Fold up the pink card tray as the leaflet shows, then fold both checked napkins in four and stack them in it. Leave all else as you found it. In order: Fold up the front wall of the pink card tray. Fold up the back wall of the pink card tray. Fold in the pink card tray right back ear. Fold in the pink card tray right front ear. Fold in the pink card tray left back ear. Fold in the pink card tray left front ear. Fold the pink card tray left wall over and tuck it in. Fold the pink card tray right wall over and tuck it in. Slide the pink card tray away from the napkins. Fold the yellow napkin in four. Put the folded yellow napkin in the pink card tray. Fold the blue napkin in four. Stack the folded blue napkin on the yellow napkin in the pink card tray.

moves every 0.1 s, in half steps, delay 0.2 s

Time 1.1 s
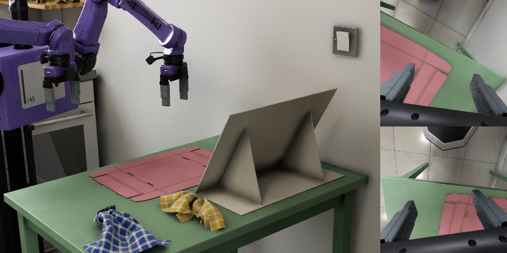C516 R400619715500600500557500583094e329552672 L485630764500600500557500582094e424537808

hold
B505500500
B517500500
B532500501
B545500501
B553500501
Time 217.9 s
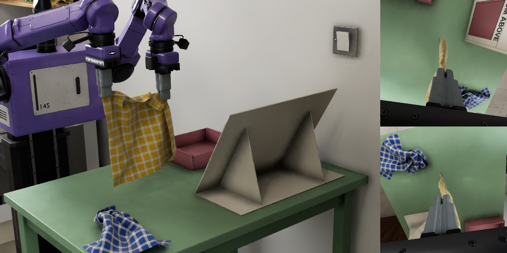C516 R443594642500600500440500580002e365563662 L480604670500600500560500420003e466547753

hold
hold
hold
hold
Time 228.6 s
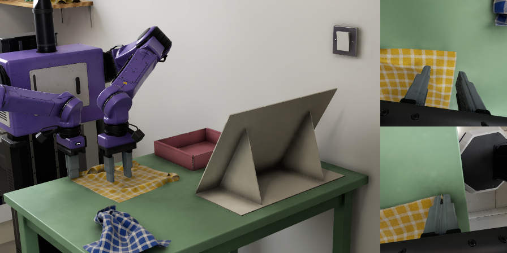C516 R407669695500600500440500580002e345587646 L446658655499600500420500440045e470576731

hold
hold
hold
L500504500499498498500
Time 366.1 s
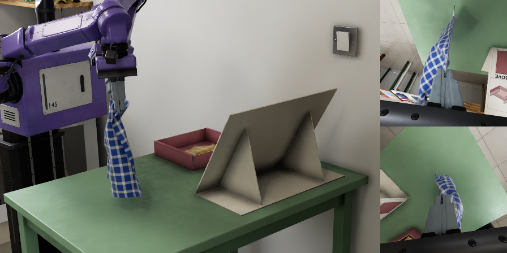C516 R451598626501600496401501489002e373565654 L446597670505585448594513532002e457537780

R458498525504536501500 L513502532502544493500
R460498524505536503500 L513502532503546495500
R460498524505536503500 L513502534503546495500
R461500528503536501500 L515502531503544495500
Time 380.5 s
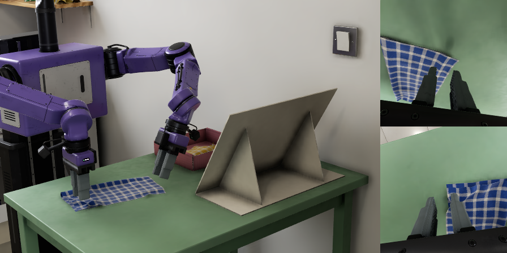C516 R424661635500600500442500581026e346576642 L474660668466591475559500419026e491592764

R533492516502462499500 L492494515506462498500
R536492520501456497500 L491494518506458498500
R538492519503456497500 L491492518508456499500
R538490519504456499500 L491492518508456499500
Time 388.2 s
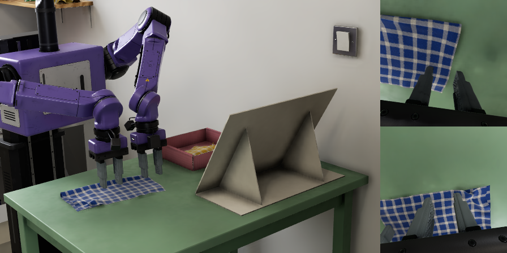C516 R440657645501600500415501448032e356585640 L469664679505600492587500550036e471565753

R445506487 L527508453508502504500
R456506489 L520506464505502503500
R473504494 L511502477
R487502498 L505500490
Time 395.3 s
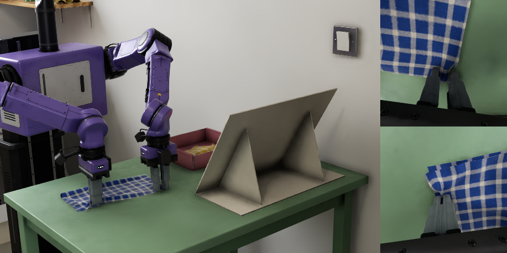C516 R431670645500600500447500585002e355580641 L475671668501600497588501548021e470578745

L500506500502500499490
hold
hold
L503506501500500500494
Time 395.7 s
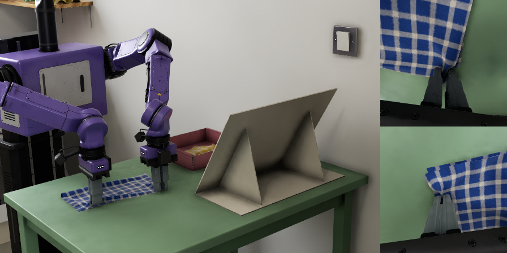C516 R431670645500600500447500585002e355580641 L474671668501600497588501548012e470578745

L503508501500500500494
R497500499500500500500
L506506504
L506506504501500497500
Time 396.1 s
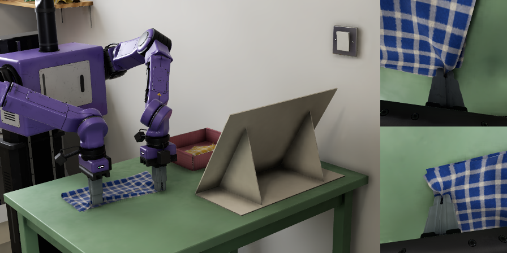C516 R432670645500600500447500585002e355580641 L474671668500600496588501548004e470579745

hold
hold
L505508503
hold
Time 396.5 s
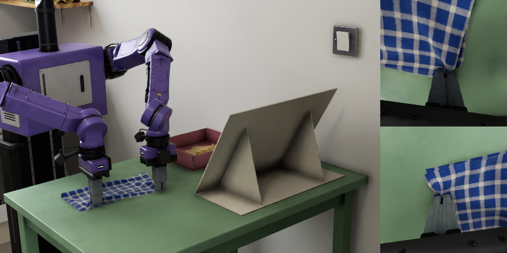C516 R431669645501600500447500585002e355580641 L474671668501600496588501548004e470578745

hold
L506506504
hold
hold
hold
hold
L505508503
hold
hold
L506506504
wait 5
L505508503
hold
hold
L506506504
hold
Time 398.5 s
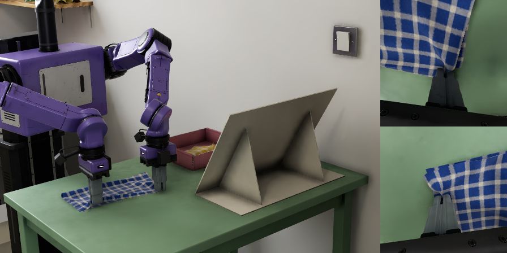C516 R431669645501600500447500585002e355580641 L474671668501600496588501548004e470578745

hold
hold
hold
hold
L505508503
hold
L506506504
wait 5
L505508503
hold
hold
L506506504
hold
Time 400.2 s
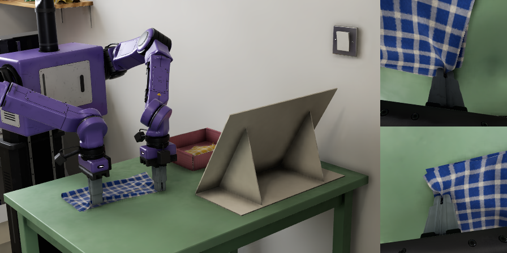C516 R431669645501600500447500585002e355580641 L474671668501600496588501548004e470578745

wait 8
L505504503
R497496499 L505500503
R497488499 L502490506
R494478502 L499478509
R492466507 L494462515
R489458512 L492452520
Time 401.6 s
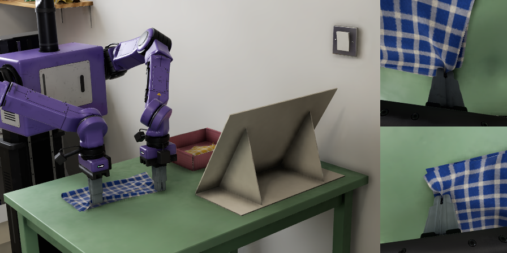C516 R432668645501600500447500585002e354579641 L474670668501600496588501548003e470577746

R486454515 L489446523
R484452516 L487444525
R482456521e474482504 L484446528
R478458524e474484504 L478448537
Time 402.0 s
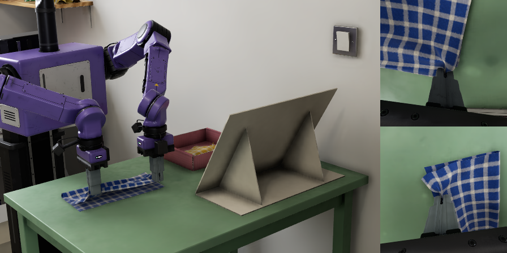C516 R430661648501600500447501585002e351575642 L472662671501600496588501548003e470569749

R474462530e472484505 L474448542
R473464534e473482507 L472450547
R470468535e473484507 L470452550
R470472535 L468458551
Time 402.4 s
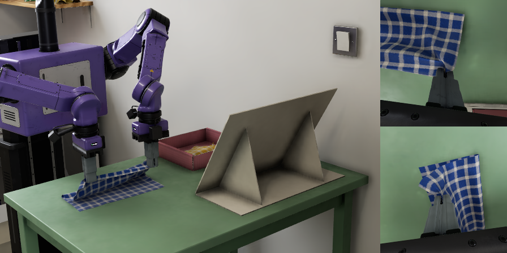C516 R426654652501600500447501585002e346573643 L467653677501600496588501548003e469560756

R470480537 L470470548e496462539
R468490538 L470482548e497470535
R466498539 L470492548e496474533
R466500539 L470496548
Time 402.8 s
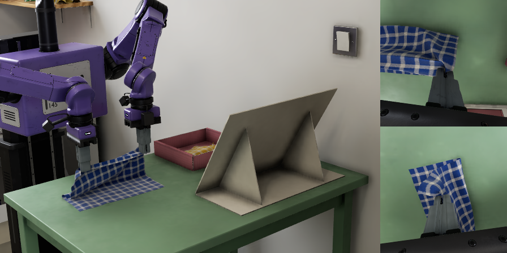C516 R422649659501600500447501585002e342570644 L461646685501600496588501548003e468552763

R467502540 L470496548
R468502538 L472496547
R474502530 L478498537
R483500518 L487498525
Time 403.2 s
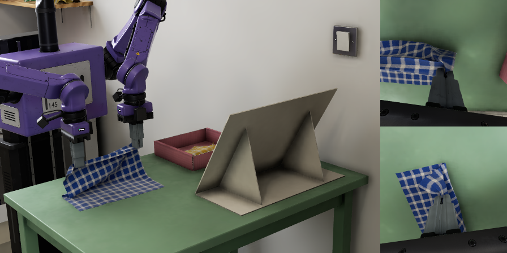C516 R416649666501600500447501585002e338570645 L456645693501600496588501548003e466548768

L496498512
L500500506
hold
hold
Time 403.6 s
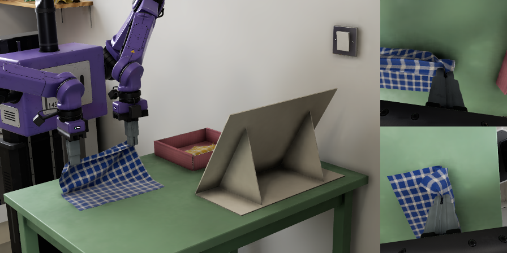C516 R414649670501600500447500585002e337569645 L453645697501600496588501548003e466546770

R499502496 L506500500
R504502492 L511502494
R511504484 L519504481
R519506475 L527508468
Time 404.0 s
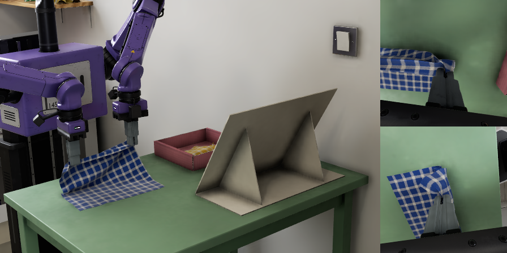C516 R414649669501600500447500585002e337569645 L453645697501600496588501548003e466547770

R525510468 L533510460
R528512465e523510492 L534514457e513530468
R528516465 L536520456499496498500
R528522465500498500500 L535528459499494498500
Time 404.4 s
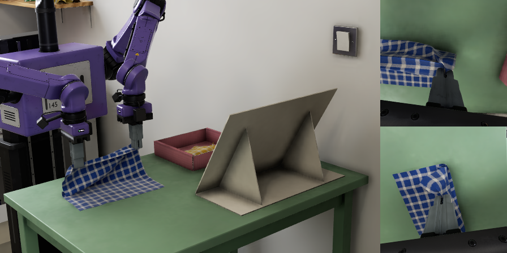C516 R418651665500600500447500585002e341570645 L458647690501600497588501548003e467551765

R528528465500496500500 L535534459499492498500
R526532464500494500500 L533538460500492500500
R525534466 L532540462500492500500
R523534469 L530542465
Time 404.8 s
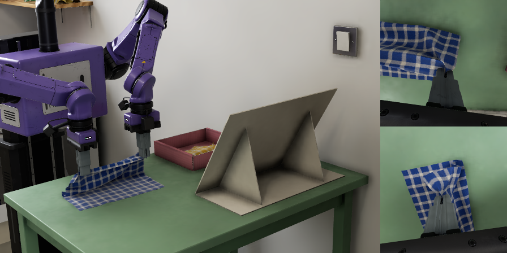C516 R423655659500600501445499584002e345572643 L464652683501600497586500552003e468557758

R520534472497498499500 L528542470499496498500
R519534475 L525542473
R516536480e519522494 L522542476
R515534480e519522494 L520540479
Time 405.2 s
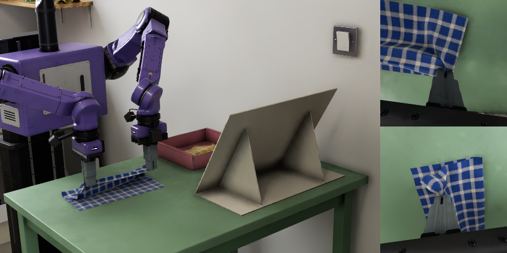C516 R427661654500600500444500583002e350575642 L469660677501600497584500554003e469564752

R510530486e513522494 L518536484
R507524489e511514496 L513530487
R504520492 L508524493
R503516495 L507520496
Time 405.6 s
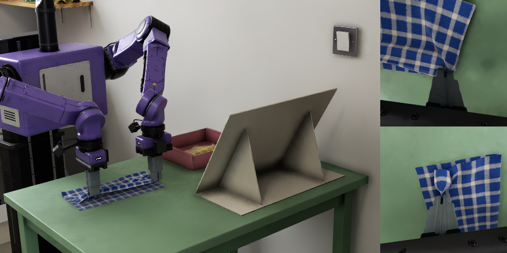C516 R429667651500600500444500583002e353579641 L471666674501600497584500554003e470570749

R501514496 L506516498
R501510497 L506510498
hold
hold
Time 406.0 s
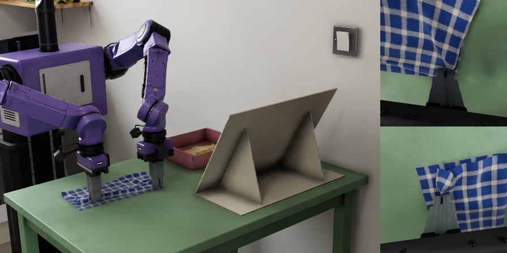C516 R430669650501600500444501583002e354580641 L472669673501600497584500554003e470572748

L503500501
hold
hold
hold
R501494496 L503500501
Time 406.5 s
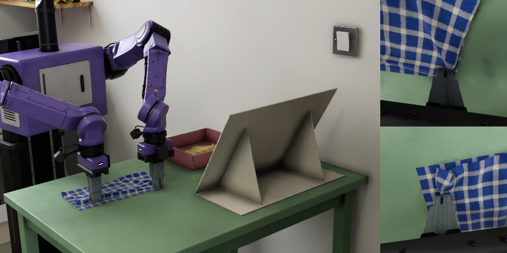C516 R430670650501600500444501583002e354580641 L472669673502600497584500554003e470572747

R504488494 L503502501
R506482492
R504484492501500502528
R504488492
R506492492500500500531 L503498501500500500522
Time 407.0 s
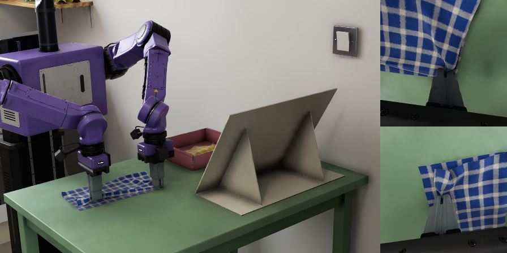C516 R431668649501600500444501583002e354579641 L472670673502600497584500554003e470572747

R508492491 L506498504
R508490491 L509496508500500500516
R506482494 L511490509
R504474494 L511482507e511492513
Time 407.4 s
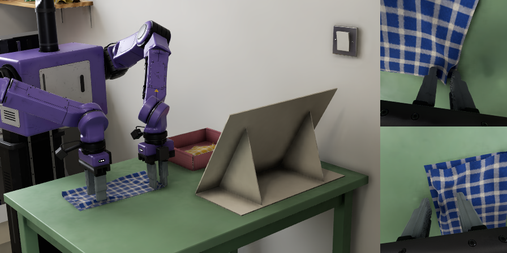C516 R432666648500600500444500583044e355578642 L473670674502600497584500554035e470572748

R505464496 L507468508
R505462496 L503462508
R504472499 L500468506
hold
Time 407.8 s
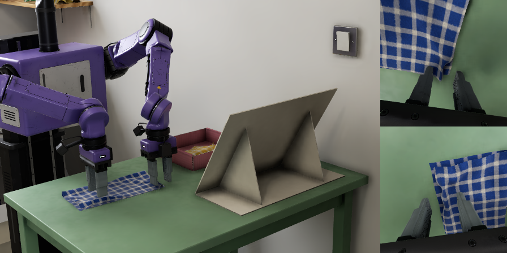C516 R433661647500600500444500583044e354576642 L475666675502600497584500554036e472569750

hold
hold
hold
hold
